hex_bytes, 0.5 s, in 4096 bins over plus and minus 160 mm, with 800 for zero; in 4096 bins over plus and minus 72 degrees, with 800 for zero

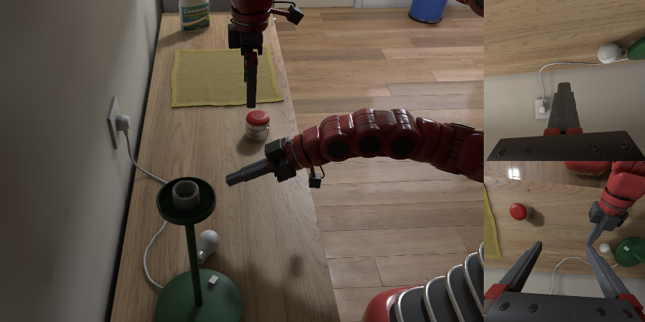R 17 525 777, 0 100 0, 5 0 -100, 80. L -19 686 680, -86 51 3, -3 1 -100, 0. Camera 785, 0 68 73, 100 0 0

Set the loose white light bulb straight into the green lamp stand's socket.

8017F982F800800800000824806814800800800FF3
